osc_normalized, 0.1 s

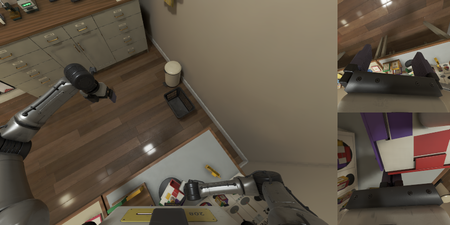R 34 -102 118, -16 10 -98, 53 85 0, 2. L 494 325 442, 0 0 -100, 0 -100 0, 94. Base. Camera 215 0 984, 35 0 -94, 0 -100 0

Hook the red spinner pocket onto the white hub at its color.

[-0.017, -0.008, 0.000, -0.001, 0.001, -0.044, 1.00, 0.000, 0.000, 0.000, 0.000, 0.000, 0.000, -1.00, 0.000, 0.000, 0.000]
